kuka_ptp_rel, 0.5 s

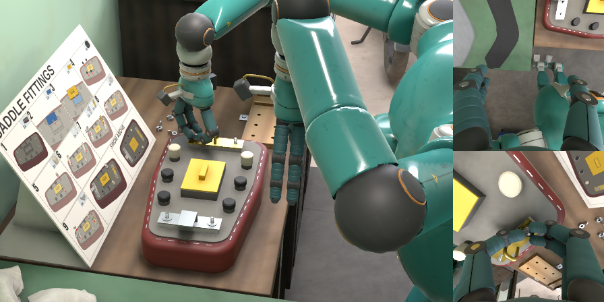R joints 108 51 -81 92 -82 85 -73, 517 -105 80, 0 0 -100, 73 -68 0, 5, tips 0 -14 129, 12 8 130, -12 8 130. L joints 121 93 -58 128 -50 106 -19, 301 250 291, 0 0 -100, 0 -100 0, 126, tips 0 75 145, 12 -74 147, -12 -74 147. Torso joints 439. Base. Camera 239 1149 912, 14 -82 -56, -98 -18 1

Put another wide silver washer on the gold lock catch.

R: PTP_REL {A1 -0.18, A2 -0.10, A3 -0.07, A4 -0.06, A5 -0.16, A6 -0.16, A7 -0.01}
R: GRIP(2.7)
R: SET_thumb({thumb_x 0.0, thumb_y -1.7, thumb_z 0.7})
R: SET_index({index_x 0.0, index_y 1.0, index_z 1.2})
R: SET_middle({middle_x 0.0, middle_y 1.1, middle_z 1.0})
